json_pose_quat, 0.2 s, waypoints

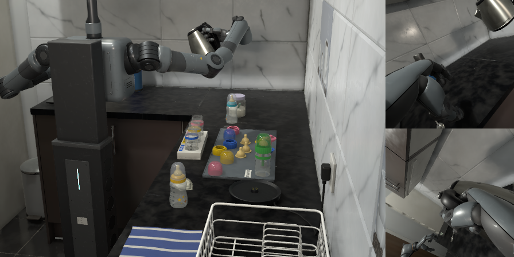R 630 -302 409, -37 93 -5, 93 37 -7, 0, tips 40 63 105, 24 46 114, 6 29 97, -12 33 66. L 507 187 194, 24 -38 -90, -91 24 -34, 68, tips 16 -4 123, 27 -88 125, 6 -89 125, -13 -40 67. Base. Camera -1731 -927 727, 91 26 -32, 27 -96 -1
{"right": {"position": [0.630, -0.302, 0.409], "rotation": [0.584, -0.427, -0.587, -0.363], "gripper": 0.000, "thumb": [0.040, 0.063, 0.105], "index": [0.024, 0.046, 0.114], "middle": [0.006, 0.029, 0.097], "ring": [-0.012, 0.033, 0.066]}, "left": {"position": [0.507, 0.187, 0.194], "rotation": [0.016, 0.572, -0.788, 0.228], "gripper": 0.068, "thumb": [0.016, -0.004, 0.123], "index": [0.027, -0.088, 0.125], "middle": [0.006, -0.089, 0.125], "ring": [-0.013, -0.040, 0.067]}, "base": [0.000, 0.000, 0.000]}

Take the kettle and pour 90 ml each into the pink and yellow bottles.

{"right": {"position": [0.643, -0.265, 0.420], "rotation": [0.584, -0.403, -0.614, -0.344], "thumb": [0.035, 0.085, 0.075], "index": [0.023, 0.036, 0.109], "middle": [0.006, 0.030, 0.097], "ring": [-0.013, 0.037, 0.068]}, "left": {"position": [0.505, 0.188, 0.195], "rotation": [0.016, 0.571, -0.788, 0.229], "thumb": [0.016, -0.004, 0.124], "index": [0.028, -0.089, 0.125], "ring": [-0.013, -0.040, 0.066]}}
